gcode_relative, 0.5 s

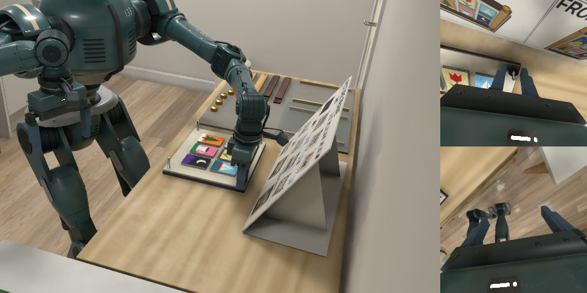R 327 -302 975, 0 -1 -100, 0 -100 1, 110. L 579 38 829, -1 0 -100, 41 -91 0, 30. Base. Camera 1136 -782 1504, -53 68 -51, 76 64 7

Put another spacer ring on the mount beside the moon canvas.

T2 G91 G1 X-0.9 Y1.8 Z28.8 A0.0 B0.0 C0.0 S26.8
